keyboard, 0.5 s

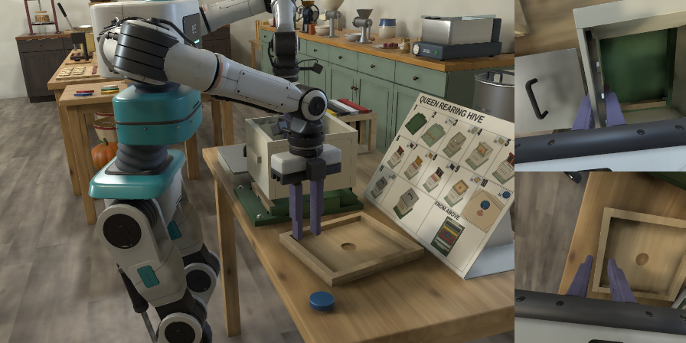R 81 456 867, 0 100 0, 90 0 44, 30. L 66 394 1274, 0 100 2, 27 3 -96, 16. Base. Camera 529, -1 35 94, 100 4 0

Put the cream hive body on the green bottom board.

L> a1 f12 k1 x16
